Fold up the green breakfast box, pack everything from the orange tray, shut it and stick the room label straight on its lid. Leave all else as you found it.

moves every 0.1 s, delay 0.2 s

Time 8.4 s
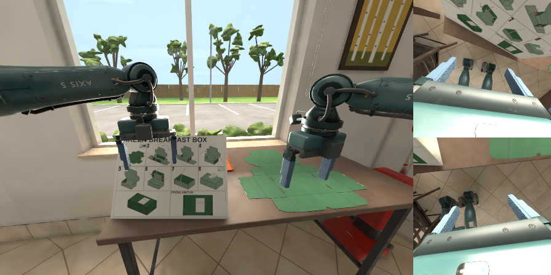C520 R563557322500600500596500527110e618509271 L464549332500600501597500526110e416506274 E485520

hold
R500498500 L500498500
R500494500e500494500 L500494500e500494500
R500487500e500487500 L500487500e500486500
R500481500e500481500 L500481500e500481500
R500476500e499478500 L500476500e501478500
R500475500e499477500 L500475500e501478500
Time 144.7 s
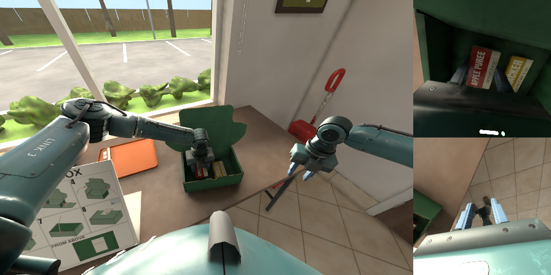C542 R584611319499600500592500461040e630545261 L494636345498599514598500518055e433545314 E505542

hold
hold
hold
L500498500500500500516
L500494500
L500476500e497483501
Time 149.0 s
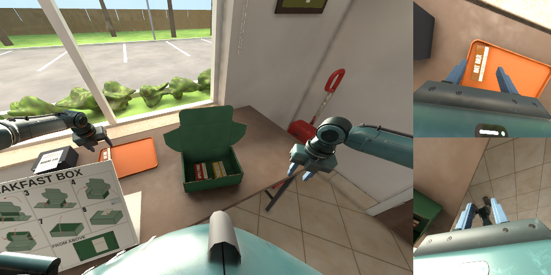C542 R584612319499600500592500461040e630545261 L370628369486596525587500549058e386545287 E505542

L500516499
L500514500
L500513500
L500507500e503502503
Le501499501
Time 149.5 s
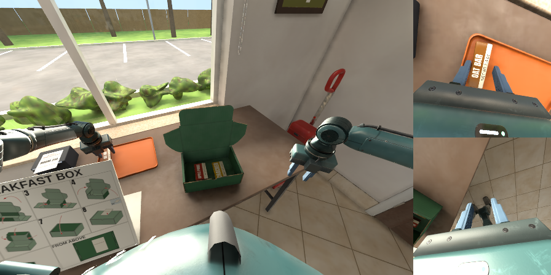C542 R584612319499600500592500461040e630545261 L370638368485596525587500550049e388550289 E505542

hold
L500501500
hold
hold
L500500500500500500475
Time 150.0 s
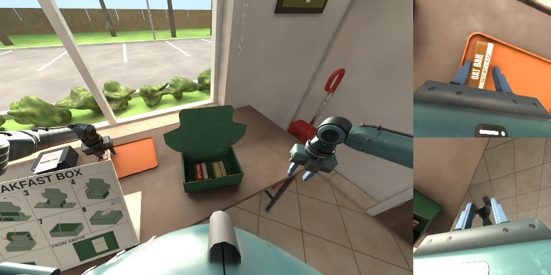C542 R584612319499600500592500461040e630545261 L370639369485596525587500550049e389550290 E505542

L499500499
L498499499
L498497499
L500484499
L506471498
L523468493501501500500e486473488
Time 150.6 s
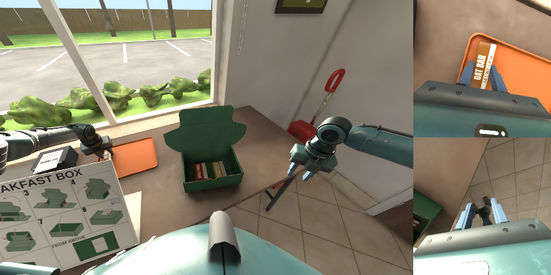C542 R584612319499600500592500461040e630545261 L370638368485596525587500550036e388550289 E505542

L543476487500502499500e487476486
L554483484499502499500e490486487
L556485482499502500500e493492491
L557485481500503500500
L557486480500503500500
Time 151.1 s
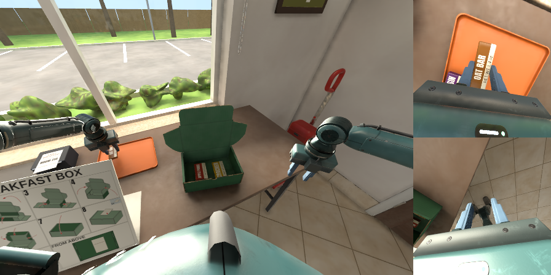C542 R584612319499600500592500461040e630545261 L388625363486596526588500548035e382539283 E505542

L556486479500503499500
L555485478499504499500
L555484477499504500500e506492508
L555485476500505500500e509490511
L554485475500505500500
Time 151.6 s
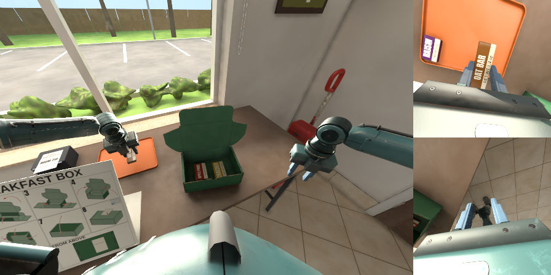C542 R584612319499600500592500461040e630545261 L418617352488596527591500542035e381536281 E505542

L554486475499505500500
L556487477499506499500
L557490481499507499500e526492526
L558494488500507500500e534494531
L561498495500506500500e542496534
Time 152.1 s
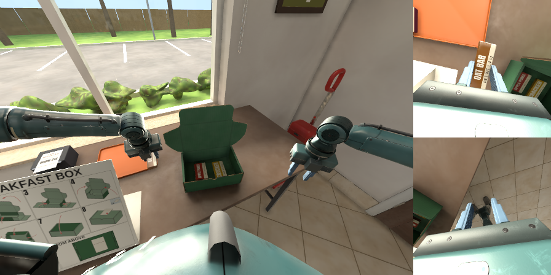C542 R584611319499600500592500461040e630545261 L447609339490596528594500533035e388532290 E505542

L562502501500505500500e547500533
L561503507500505500500e552503530
L560506510500505499500e552506525
L560506512500504499500e555508521
L560507514500503499500e554510516
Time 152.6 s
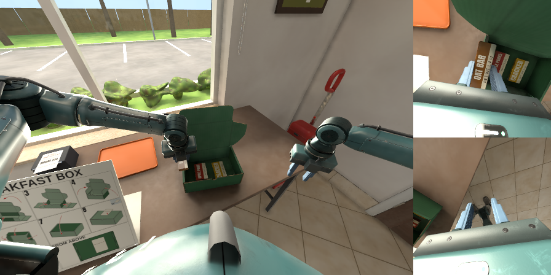C542 R584612319499600500592500461040e630545261 L482610340493596528597500523035e417532309 E505542

L559507515500503500500e555510511
L558508516501503500500e556514507
L555506516501503499500e553514503
L534505511e533508500
L512502505
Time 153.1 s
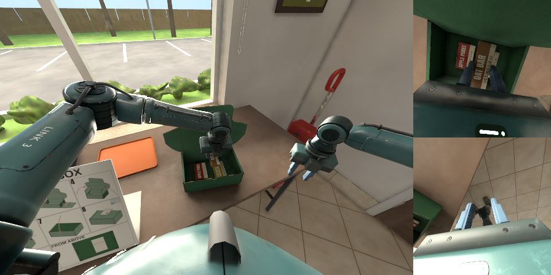C542 R584611319499600500592501461040e630546260 L511613347494596528598501518035e441536315 E505542

hold
hold
hold
hold
L498500500
hold
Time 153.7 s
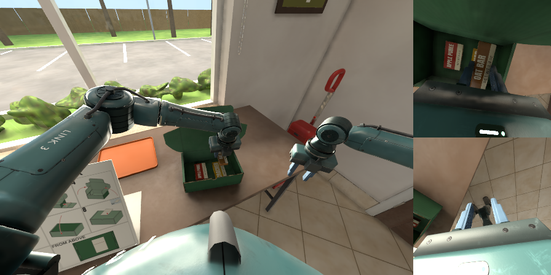C542 R584612319499600500592500461040e630545261 L517614349496596529599499517035e449538315 E505542

hold
hold
L499520498
L499539496
L499543496500499501500
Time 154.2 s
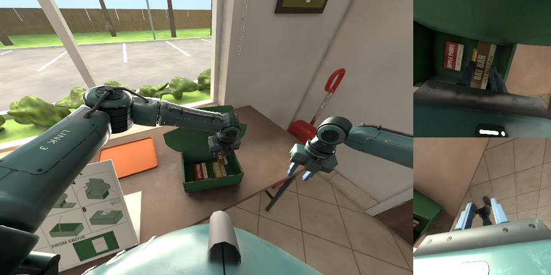C542 R584612319499600500592500461040e630545261 L516615349496596529599499517035e449540315 E505542

L500534498
L500526499e507513498
L500519499
L500510500
hold
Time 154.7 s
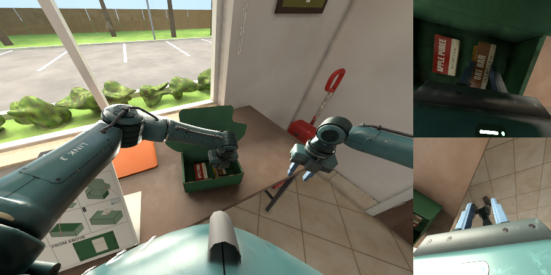C542 R584612319499600500592500461040e630545261 L516633347494596529598500518035e453550314 E505542

hold
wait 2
L500499500500500500533
L500494500
L500475500
L498456500
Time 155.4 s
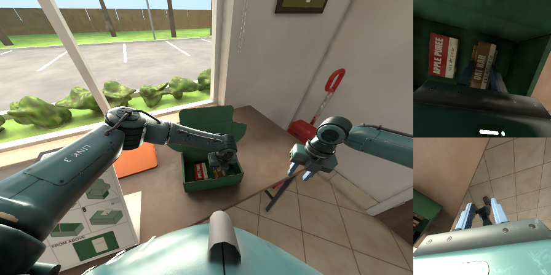C542 R584612319499600500592500461040e630545261 L516635347495596529598500518036e453550314 E505542

Re500500500 L485451498e477468503
Re500500500 L470458496499500499500e464469502
L451474494498499499500e450478498
L438487493497499500500e439484492
L431493492497499500500
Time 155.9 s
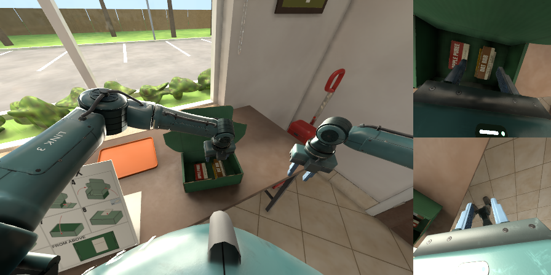C542 R584612319499600500592501461040e629546261 L510616346495596529598499518068e443538315 E505542

L430493492497498500500
L430493493497498500500
L429493495497498499500e440493468
L430494498496498499500e445494464
L431495501494497499500e454498464
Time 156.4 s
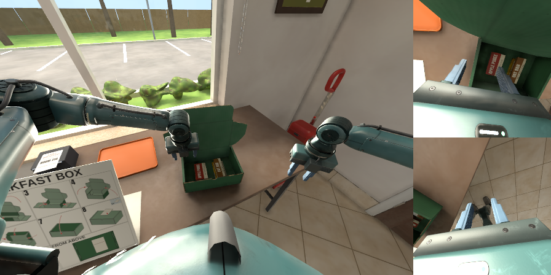C542 R584612319499600500592501461040e630545261 L475610342496597525598499520068e410533306 E505542

L431498505493496499500e460502464
L431501509492496499500e470503469
L432509508492496499500
L434515505492496499500
L434517499494496499500
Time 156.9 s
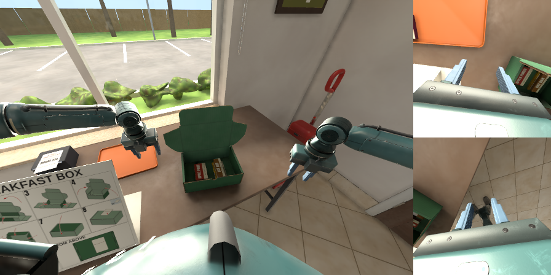C542 R584611319499600500592501461040e630545261 L435608344498599512596499526068e384533285 E505542

L433517494495497499500e483508475
L432515490497498499500e485505475
L433514489497498500500
L433513488497498500500
L438511488
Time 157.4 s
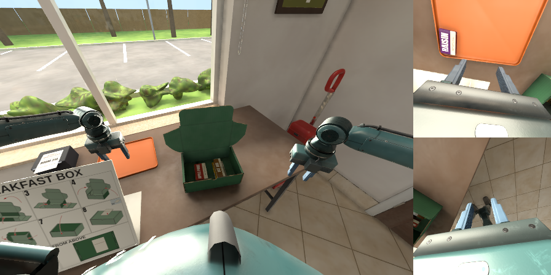C542 R584612319499600500592501461040e630546261 L402616342500600503595499531068e377537274 E505542

L460507492
L486503497
hold
hold
hold
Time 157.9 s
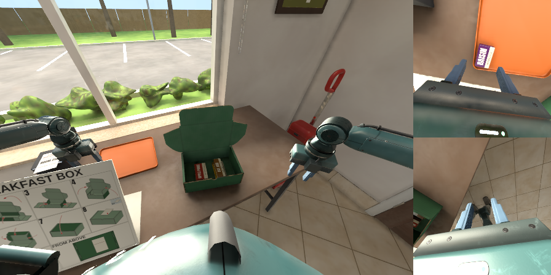C542 R584612319499600500592500461040e630546261 L378621337501600500594499533068e373539267 E505542

hold
hold
L501500501
hold
hold
hold
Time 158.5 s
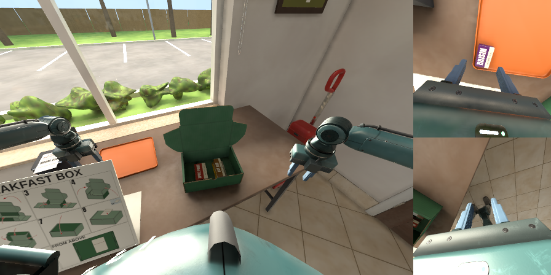C542 R584612319499600500592500461040e630546261 L378621337500600500594500533068e373539267 E505542

L505518502499499500500
L510534503
L509536503
L504526502e506505511
L501519500e505502509
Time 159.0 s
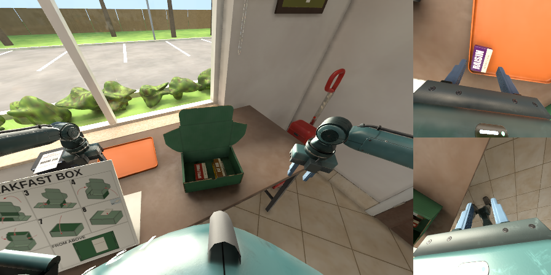C542 R584612319499600500592500461040e630545260 L381630338500600499594500534068e375541270 E505542

L501515500e504503507
L500510500e502504503
hold
hold
hold
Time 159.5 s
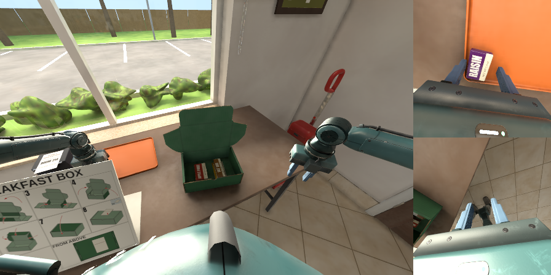C542 R584612319499600500592501461040e629545261 L381638339500600500594501534068e377543275 E505542

L501501500
L503499501
L508498503
L513499505
L509500504
L503502501
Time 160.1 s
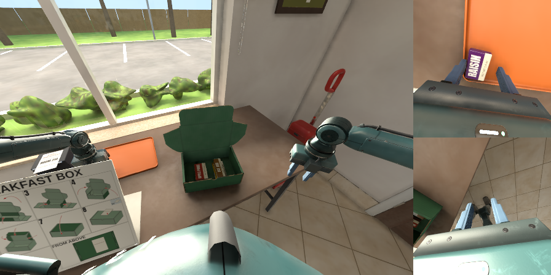C542 R584612319499600500592500461040e630546261 L383637339500600500594500534068e377543275 E505542

L500504500
L500506500
hold
hold
hold
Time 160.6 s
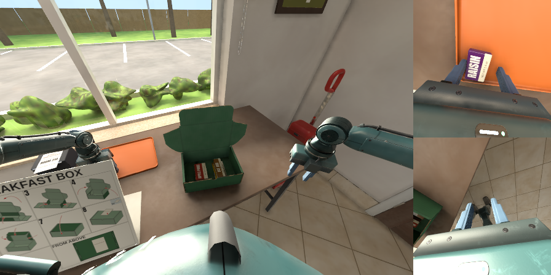C542 R584612319499600500592500461040e630546261 L385639340500600500594500534068e378544277 E505542

hold
hold
L500500499
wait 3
L499500500500500500468
hold
hold
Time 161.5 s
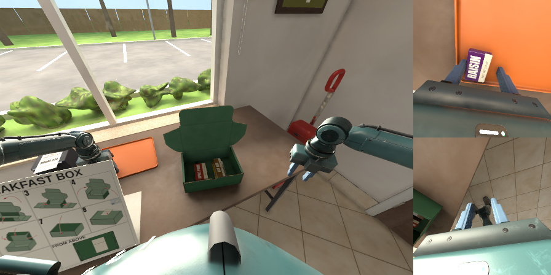C542 R584612319499600500592500461040e630546261 L385639340500600500594500534068e378544277 E505542

hold
hold
hold
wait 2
L501492500
L503477500
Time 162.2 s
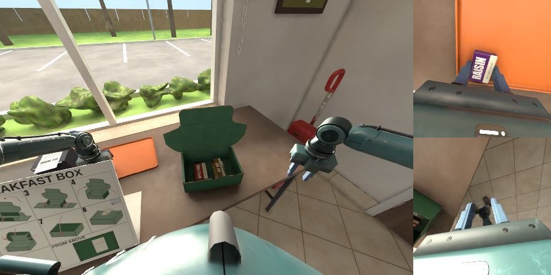C542 R584612319499600500592500461040e630546261 L385639340500600500594500534045e378544277 E505542

L515468503
L534472505
L550478507500501500500e506490512
L556481506500502500500e509491517
L557481504500502500500e512490517
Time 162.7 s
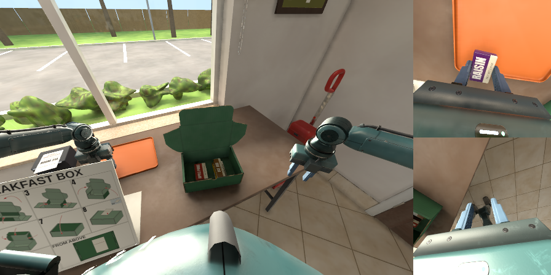C542 R584612319499600500592500461040e630546261 L392629341500600500594500534045e377541275 E505542

L556480502500502499500
L555478498499503499500
L555476494500503499500
L554477488500504500500e513487515
L553479483500505500500
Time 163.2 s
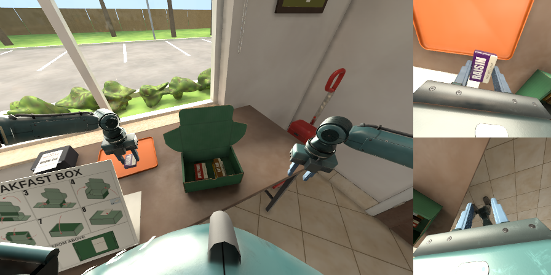C542 R584611319499600500592500461040e630545261 L421617343500600500595500530045e383536284 E505542

L554485485499505500500
L557493490499504500500
L559501496500503499500
L559505502500503499500e541499531
L559508507
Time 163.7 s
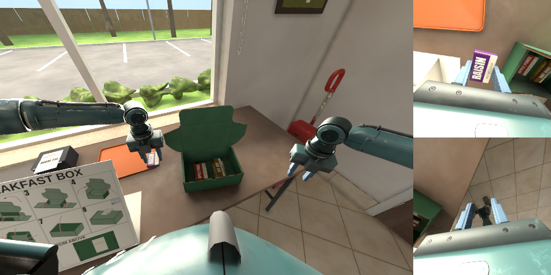C542 R584612319499600500592500461040e630546261 L454609336499600500597501522045e396532297 E505542

L558509511500502500500
L558510512
L558510513e554508520
L545507511501501500500
L522503506
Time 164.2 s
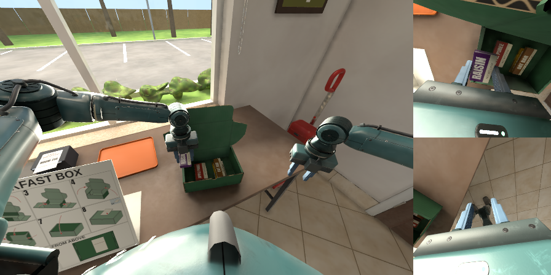C542 R584612319499600500592500461040e630545261 L482613340500600499598500519045e418534310 E505542

hold
L498500501500500499500
hold
hold
L500520500
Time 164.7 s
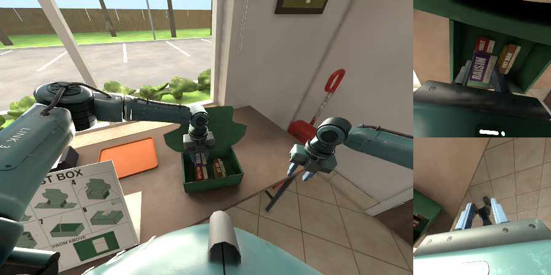C542 R584612319499600500592500461040e630546261 L494615343500600500598500518045e429536313 E505542

L500540500
L500543500
L500533500
L501525499
L500519500
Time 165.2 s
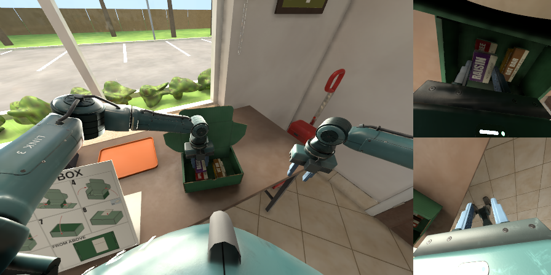C542 R584612319499600500592500461040e630546260 L494628343500600499598500518045e431544313 E505542

L500511501e503503500
hold
hold
hold
L500499499500500500520
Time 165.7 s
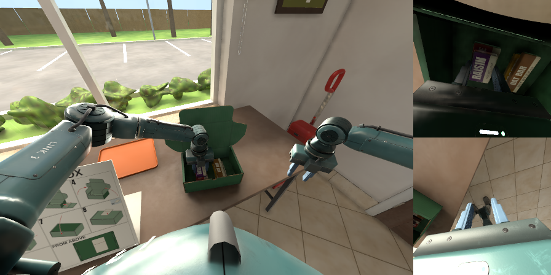C542 R584612319499600500592500461040e630546261 L494636343500600500598500518045e433548314 E505542

L500495499
L500476500
L500456500500501500500
Re500500500 L497445496500504500500e486468498
L494445489500508500500e482468496
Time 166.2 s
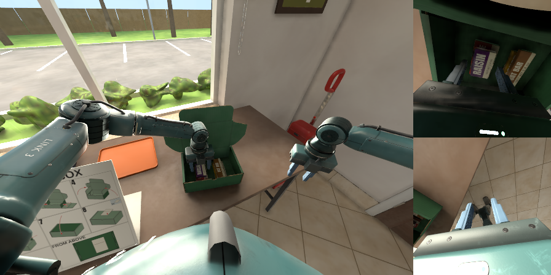C542 R584612319499600500592500461040e630546260 L494629343500600500598500518065e432546313 E505542

L489451481500516500500e478469493
L486457475500523500500
L486465476499527500500
L489472481499528500500
L492481487499528500500
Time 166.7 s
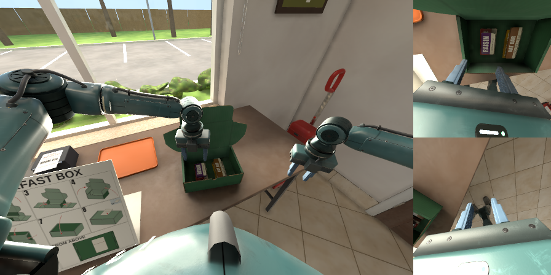C542 R584612319499600500592501461040e630545261 L489601333501600501599500486065e419528310 E505542

L494487490500527501500
L496491494500527501500
L498494497500527500500e497496498
L499497499500527500500
L499499500500528500500
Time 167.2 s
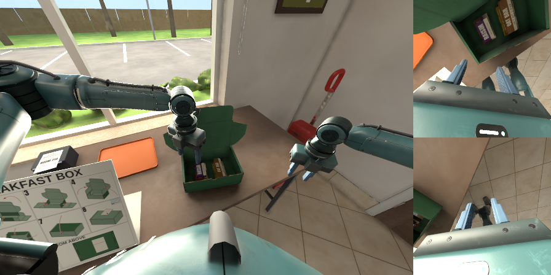C542 R584612319499600500592500461040e630545261 L486594329500600500583500444065e415526308 E505542

L499499500500528500500
L499498499500527500500
L498495497500527500500
L497493496500525500500e497497498
L498495497500516500500e497495498
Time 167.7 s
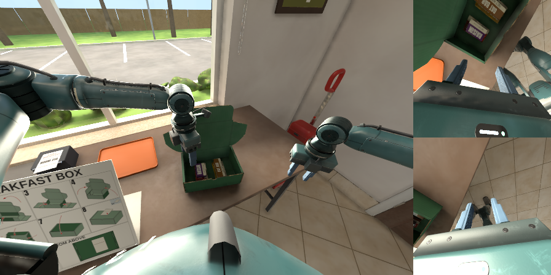C542 R584612319499600500592500461040e630545261 L485593328500600500540500408065e413526307 E505542

hold
hold
L500500500
hold
B500496506
B500489516
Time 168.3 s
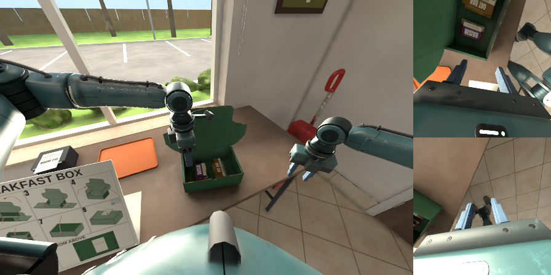C542 R584612319499600500592500461040e630545261 L484592327500600500527500404065e413525307 E505542

B500481527
B500474535
B500469542
B500467545
B500468545
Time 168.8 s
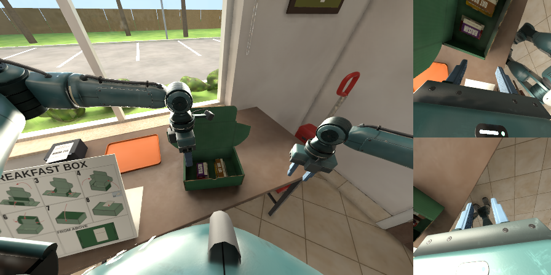C542 R584612319499600500592500461040e629545259 L485592327500600500527500404065e413525308 E505542

B500470542
B500474536
B500481527
B500489517
hold
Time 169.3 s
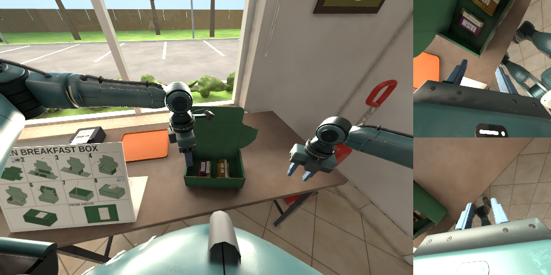C542 R584612319499600500592500461040e629545259 L484592327500600500527500404065e412525308 E505542

hold
hold
hold
hold
R485484514503488499525 L487492521501503495505
R469468529505476498500 L474484542501506489500
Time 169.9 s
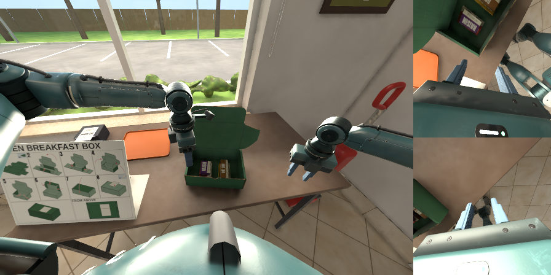C542 R584612319499600500592500461040e630545261 L485592327500600500527500404065e413525307 E505542

R461460536507469498500 L467480552501508482500
R461461536507468499500 L470481551502510478500
R464462534507468500500 L478486546503512475500
R464462534508467501500e478485528 L483494545504514472500e487523493
R466465532508468502500 L484506547504513473500e499526501
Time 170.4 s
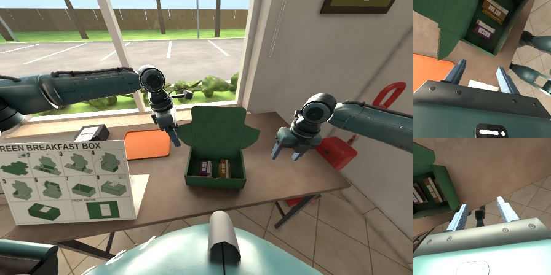C542 R570597332499600508600501500065e622542274 L473584346523597500516496401070e401530300 E505542

R468468530507470502500 L485514548503511477500e513526509
R469470527507469503500 L491514532502507485500
R469470526507468504500 L498506513502503494500
R469470523506467505500
R469472520505467506500
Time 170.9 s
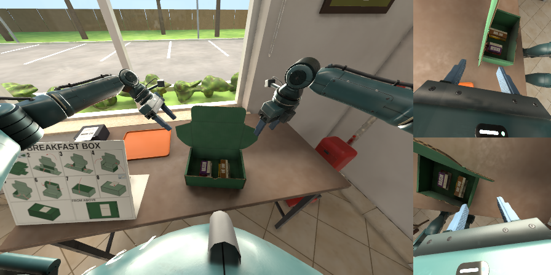C542 R552579349488598518584500555065e611536286 L465587368561579495494499400070e401542301 E505542

R471476518505467506500 L500501500
R472479515505467506500e476496515
R472481511504467507500e474495515
R473483507503468507500e472496515
R482490503501479505500e480498510
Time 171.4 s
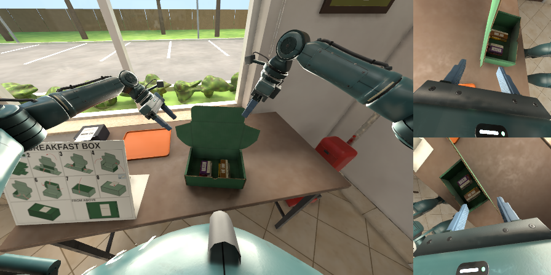C542 R536565359467594512537501593065e598533295 L465587369562579496493500400070e401542301 E505542

R492496501501491502500
hold
hold
hold
hold
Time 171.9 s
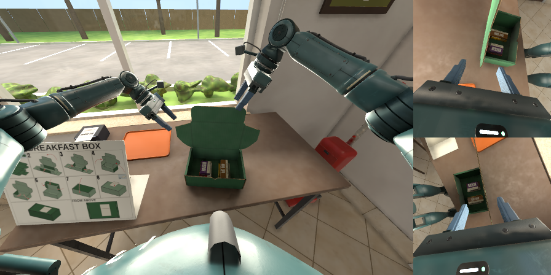C542 R528561361458591503505500600065e590533299 L465587369561579496493500400070e401542301 E505542

hold
L500499501
hold
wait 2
R496514502499500500460 L508510499499501500460
R490527504499500500460 L516519498499501500460
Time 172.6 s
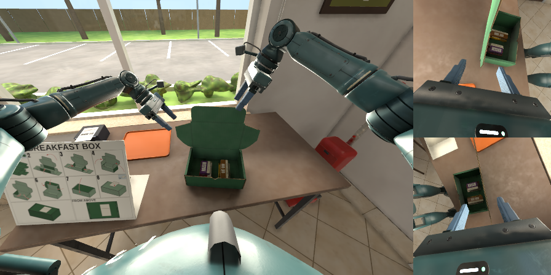C542 R528561361458591503506500600065e590533299 L465587369561579496493500400070e402542302 E505542

R487534505499500500460 L520524498500501500460
R488531504499500501460 L519523498500500500460
R491523502500500501460 L518521497500500500460
R495513502501500500467 L516519497500500500462
R498507500503500499500 L511512498
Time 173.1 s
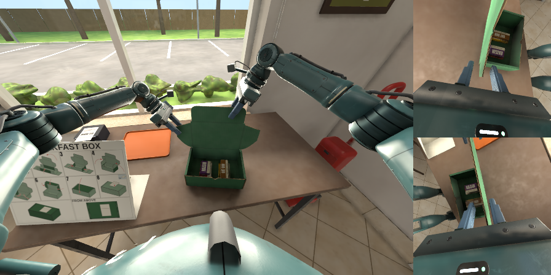C542 R523574363457590501506502600029e587539301 L473597368561579495492499400034e405547304 E505542

R498504498508500499500 L505506499
R500504496518500499500e528503487 L501502500500500500500
R500505494527500498500e536504482
R500506493532500498500e538507478
R500507493533500498500
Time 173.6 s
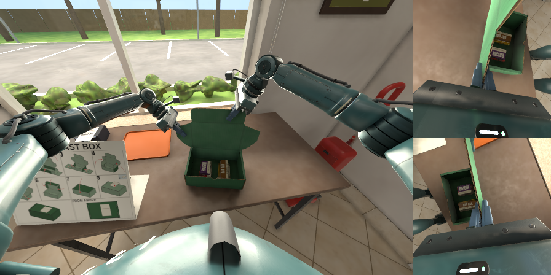C542 R522578362459589519506482598003e592542299 L477602367561579495492500400003e408550305 E505542

R500509494532500497500
R500510495532499497500
R500511495532499497500
R500512495531499497500
R500513496530499498500e506545481
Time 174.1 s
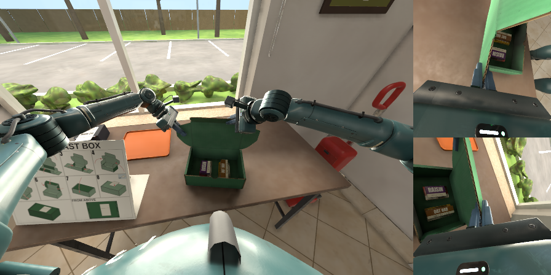C542 R521578359462563568505428569003e608546288 L477601368561579495492500400003e407549305 E505542

R499513497529498498500e500558476
R499513498529498497500e494566469
R498513498528498497500e488567462
R498513499525498497500e482560460
R498512499523498498500e476554461
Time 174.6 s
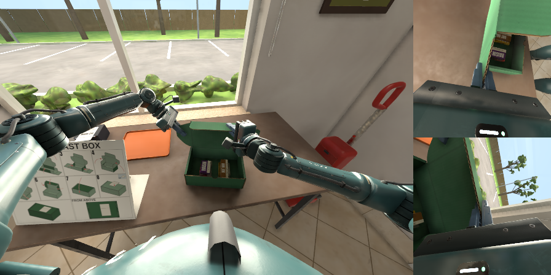C542 R521582357464510593502401511003e608580272 L477601367561579495492500400003e407550304 E505542

R498511499516499498500e475543466
R498507500499500499500e491514489
R499503501484500500500
R500500502476500501500
R500499502473500502500
